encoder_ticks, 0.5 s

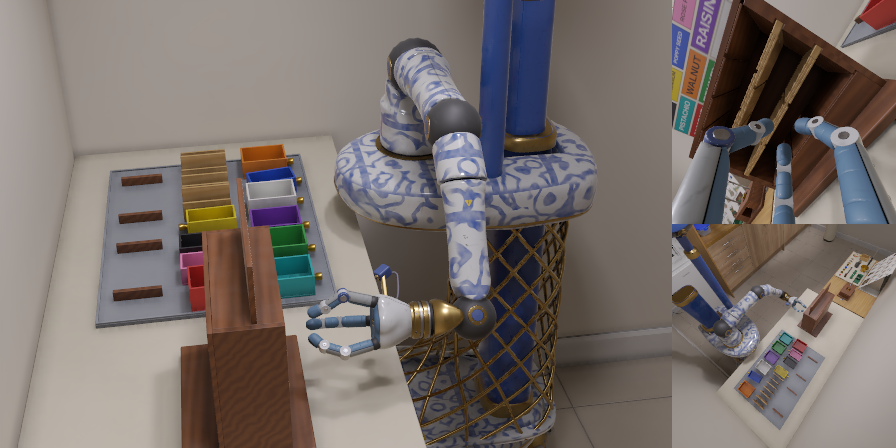R joints -90 80 -3 60 -88 90 -37, 324 566 923, 100 -2 4, 4 3 -100, 29, tips 0 -22 147, 20 12 147, -19 11 147. Torso joints 559. Base. Camera 430 1881 1871, -9 -86 -50, -99 12 -3
1020,2960,2012,2736,1042,3071,1621,29,0,-22,147,20,12,147,-19,11,147,559,0,0,2048

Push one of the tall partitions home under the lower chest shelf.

975,2920,1993,2880,1276,3207,2023,22,0,-20,146,17,10,147,-17,10,146,558,0,0,2048
